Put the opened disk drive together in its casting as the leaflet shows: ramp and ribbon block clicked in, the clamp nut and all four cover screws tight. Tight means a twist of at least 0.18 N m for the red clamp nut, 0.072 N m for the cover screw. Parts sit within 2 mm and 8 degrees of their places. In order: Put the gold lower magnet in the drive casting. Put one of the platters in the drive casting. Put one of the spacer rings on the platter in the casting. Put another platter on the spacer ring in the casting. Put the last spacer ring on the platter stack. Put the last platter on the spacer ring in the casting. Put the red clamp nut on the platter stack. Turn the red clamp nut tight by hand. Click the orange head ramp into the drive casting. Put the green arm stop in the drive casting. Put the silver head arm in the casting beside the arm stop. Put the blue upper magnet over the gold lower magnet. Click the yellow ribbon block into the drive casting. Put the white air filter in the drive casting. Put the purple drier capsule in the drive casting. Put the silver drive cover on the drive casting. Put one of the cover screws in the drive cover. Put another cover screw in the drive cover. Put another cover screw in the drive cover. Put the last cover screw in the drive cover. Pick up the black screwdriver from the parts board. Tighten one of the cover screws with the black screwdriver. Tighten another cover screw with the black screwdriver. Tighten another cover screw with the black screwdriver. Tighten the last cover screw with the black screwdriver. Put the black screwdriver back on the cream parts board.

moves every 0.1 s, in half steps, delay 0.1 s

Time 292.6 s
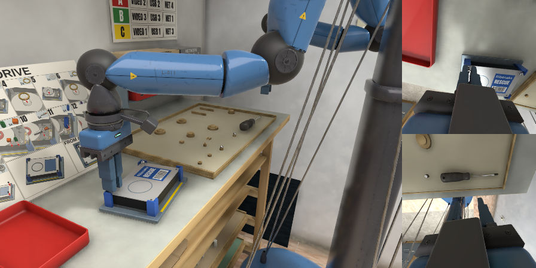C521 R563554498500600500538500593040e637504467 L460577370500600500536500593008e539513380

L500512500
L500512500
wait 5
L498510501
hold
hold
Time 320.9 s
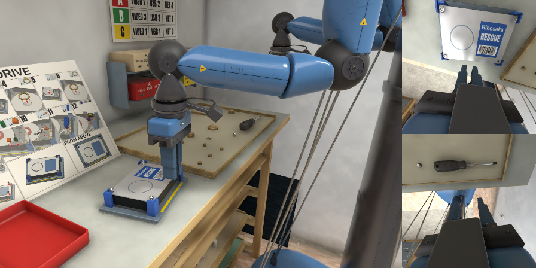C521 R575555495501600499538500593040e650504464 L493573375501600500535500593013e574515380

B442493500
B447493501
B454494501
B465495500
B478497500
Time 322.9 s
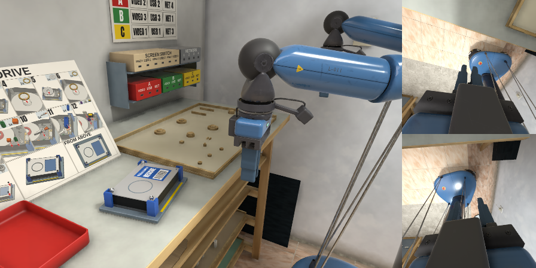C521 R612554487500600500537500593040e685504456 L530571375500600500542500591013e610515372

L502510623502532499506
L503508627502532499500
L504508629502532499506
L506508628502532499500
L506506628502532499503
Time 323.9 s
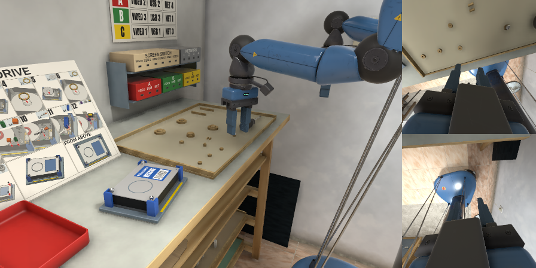C521 R612554487500600500537500593040e685504456 L532572443500600499586500550039e590512389

L504506616502530499500
L503508596502526499500
L502512571501518502500
L502520539501510502500
L500526515502504499500
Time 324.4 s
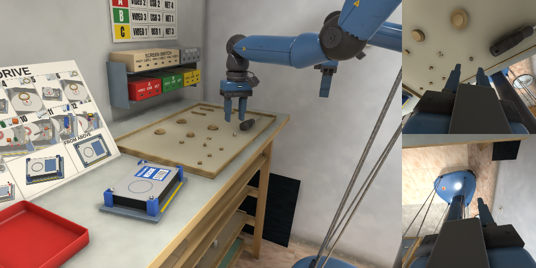C521 R612554487500600500537500593040e685504456 L533572471500600499596500528039e580504408

L499520503
hold
hold
hold
hold
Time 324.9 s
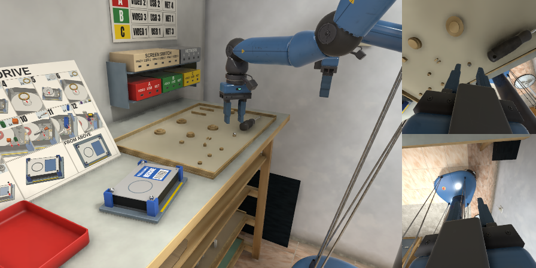C521 R612554487500600500537500593040e685504456 L533575473500600500596500526039e579502410

L503522497500500500483
L504534492500500500480
L504538492
L503536495501500502500
L501532497
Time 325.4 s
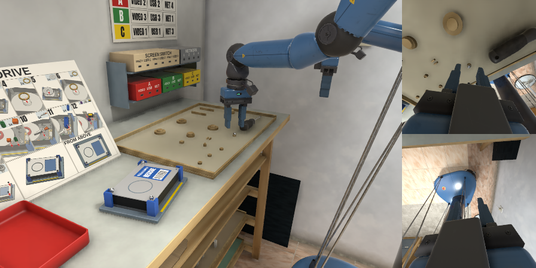C521 R612554487500600500537500593040e685504456 L533580472500600500596500526035e579503410

L501528497
L500524500
L500522500
L500516500
hold
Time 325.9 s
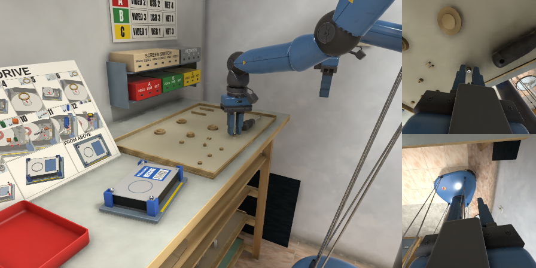C521 R612554487500600500537500593040e685504456 L534585471500600500596500526019e579502410

hold
L500508500500500500481
hold
hold
hold
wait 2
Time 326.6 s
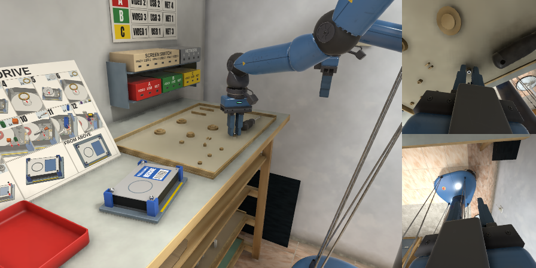C521 R612554487500600500537500593040e685504456 L533586471500600500596500526009e579502411

hold
hold
L500490500
L499472498
L496452489500498500500
L487444473500494500500
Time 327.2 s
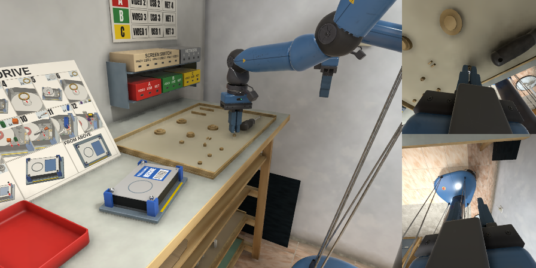C521 R612554487500600500537500593040e685504456 L533582471499600500596500526008e580503409

L466462440499484498500
L445490406499472498500
L435506389500468500500
L432508385498468501500
L432508385498468501500
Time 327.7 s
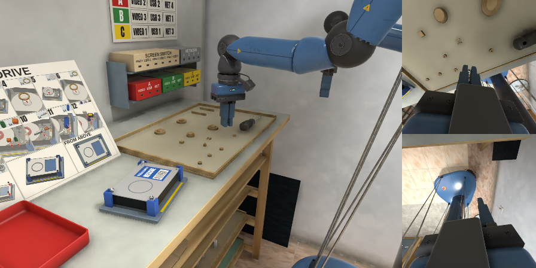C521 R612554487500600499537501593040e685504456 L523572453500600501590500543008e581508397

L434508385498468501500
L435508384498468501500
L434508385498466501500
L432508387498468501500
L433508389500470500500
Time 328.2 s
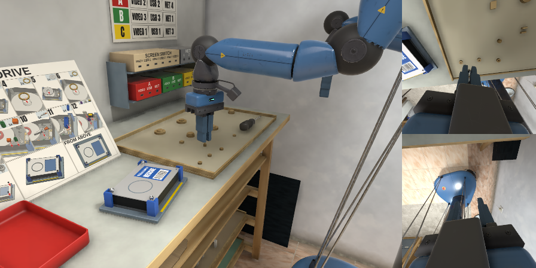C521 R612554487500600499537500593040e685504456 L505572421500600500573500569008e577509387

L443508401500472500500
L453508419498476501500
L468512445498484501500
L479514467498490501500
L491520484
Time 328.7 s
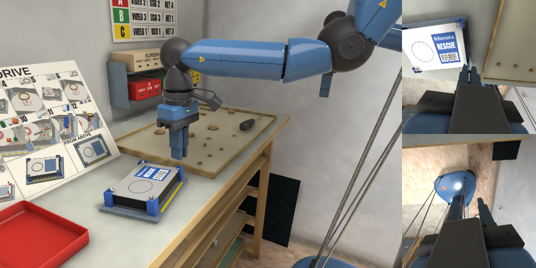C521 R612554487500600500537500593040e685504456 L491573397500600500555500584008e569507380

L497522497
L500518500
L500510500
hold
hold
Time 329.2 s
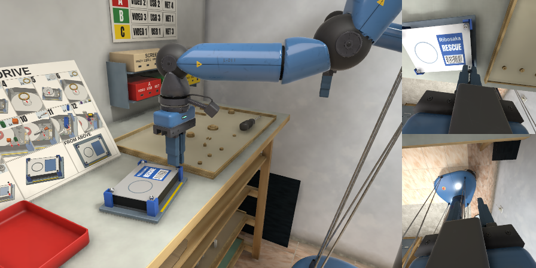C521 R612554487500600500537500593040e685504456 L490575395500600499553500585008e568506380

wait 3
L501512502
L501516502
L501516502
L501514502
hold
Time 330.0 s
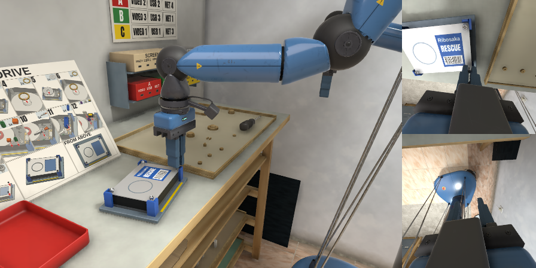C521 R612554487500600500537500593040e685504456 L490577395500600499553500585008e567506380

hold
hold
L502508499
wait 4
L500510500
L500512500
L500512500
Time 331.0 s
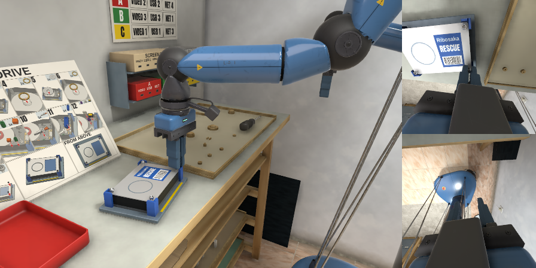C521 R612554487500600500537500593040e685504456 L490577395500600499553500585008e568506380

L500512500
hold
hold
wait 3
L500508500503500501514
L500508500503500501504
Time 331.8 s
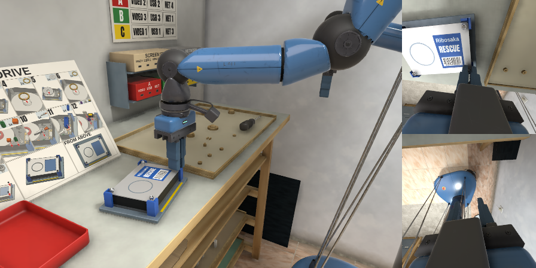C521 R612554487500600500537500593040e685504456 L490578395500600499553500585008e567506380

L500508500500500500500
hold
hold
hold
hold
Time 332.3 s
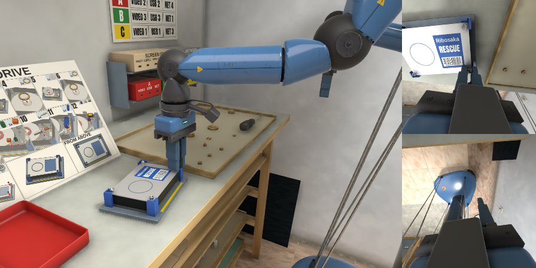C521 R612554487500600500537500593040e685504456 L490578395500600500553500585012e568506380

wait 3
L500506500
L500504500
hold
hold
L502508499500500500497
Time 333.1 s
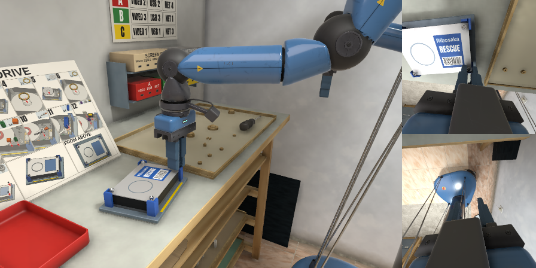C521 R612554487500600500537500593040e685504456 L490578395500600500553500585012e568506380

hold
hold
L500506500500500500506
hold
L500508500
hold
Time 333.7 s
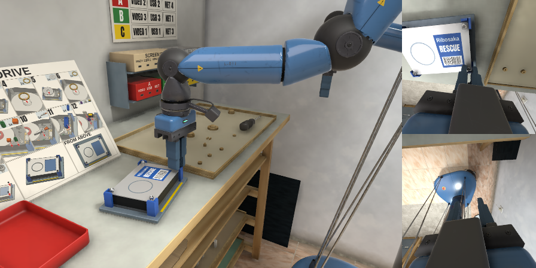C521 R612554487500600500537500593040e685504456 L490578395500600500553500585008e568506380

hold
hold
hold
hold
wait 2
L502508499
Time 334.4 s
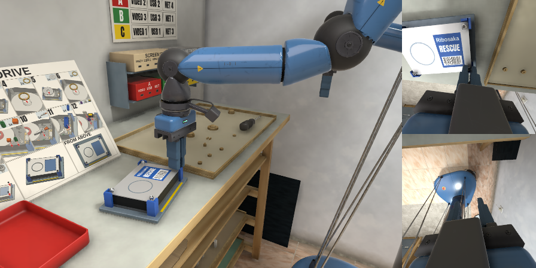C521 R612554487500600500537500593040e685504456 L490578395500600500553500585008e568506380

hold
L502506499
hold
hold
L502508499500500500492
hold
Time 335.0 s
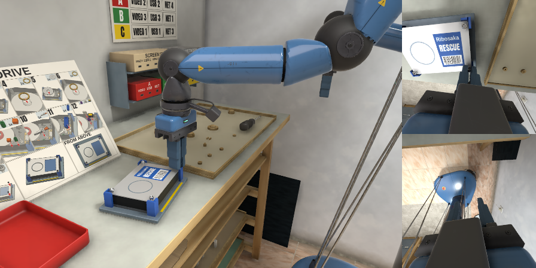C521 R612554487500600500537500593040e685504456 L491577395500600500553500585008e568506380

L500508500
hold
hold
hold
hold
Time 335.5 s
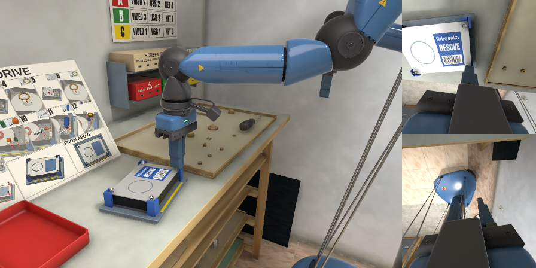C521 R612554487500600500537500593040e685504456 L491577395500600500553500585000e568506380

hold
hold
hold
hold
hold
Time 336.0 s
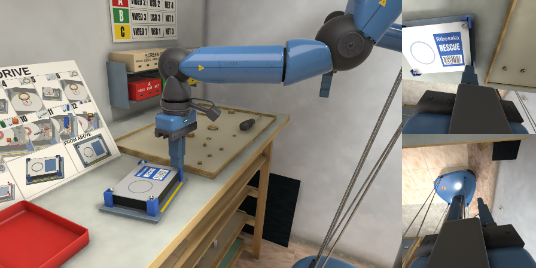C521 R612554487500600500537500593040e685504456 L491577395500600500553500585000e568506380

L500508500
L500504500
L500502500
L500500500500500500516
L502502499
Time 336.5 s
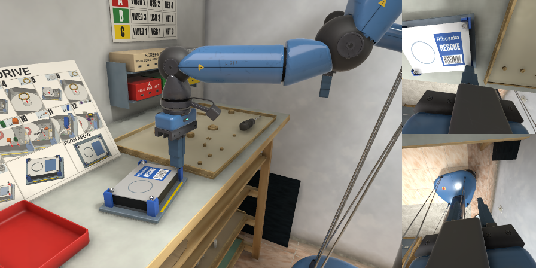C521 R612554487500600500537500593040e685504456 L491577395500600500553500585000e568506380

L502502499
hold
hold
hold
hold
hold
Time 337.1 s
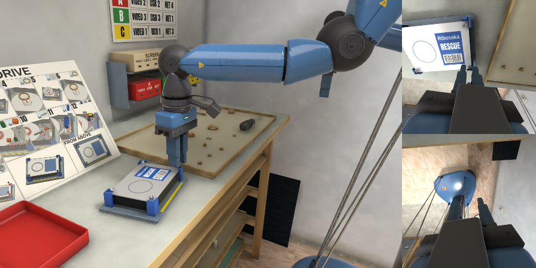C521 R612554487500600500537500593040e685504456 L491575395500600500553500585016e569507380

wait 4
L500508500500514500500
L500508500500530500500
L498508501500542500500
L498508501500550500500
L501508502500552500500
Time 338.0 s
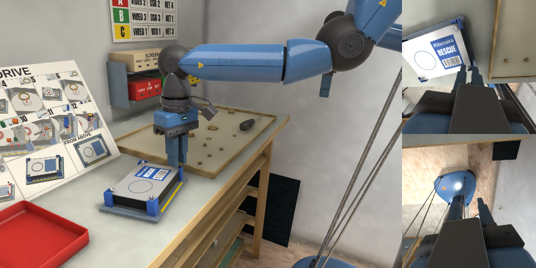C521 R612554487500600500537500593040e685504456 L491576395500600500572500569016e568506380

L503508501500552500503
L500506500500552500500
L500506500500552500500
L500508500500552500500
L501508502500552500503
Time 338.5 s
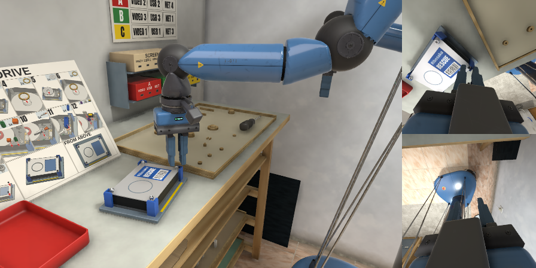C521 R612554487500600500537500593040e685504456 L491575395500600500597500526019e568506380

L501508502500552500495
L500508500500552500500
L500508500500552500500
L500506500500550500500
L500506500500542500500
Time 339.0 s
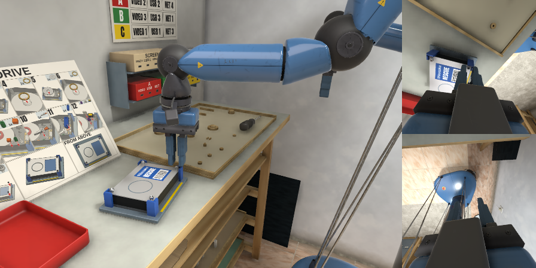C521 R612554487500600500537500593040e685504456 L491576395500600500597500476014e568506380

L500508500500530500500
L500508500500516500500
hold
hold
hold
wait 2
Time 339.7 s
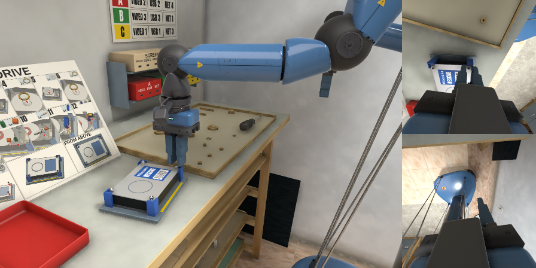C521 R612554487500600500537500593040e685504456 L491575395500600500591500458014e568506380

hold
L500514500500500500503
L500520500
L500520500
L500516500
L500512500500500500503
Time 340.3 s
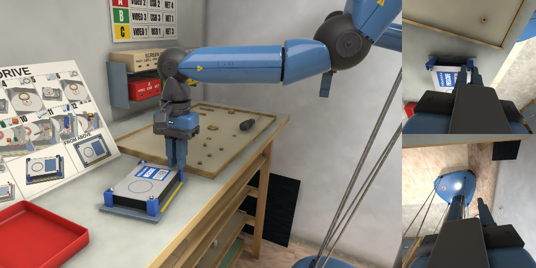C521 R612554487500600500537500593040e685504456 L491578395500600500591500458017e568506380

L500508500500500500496
hold
hold
L500508500500500500505
hold
hold
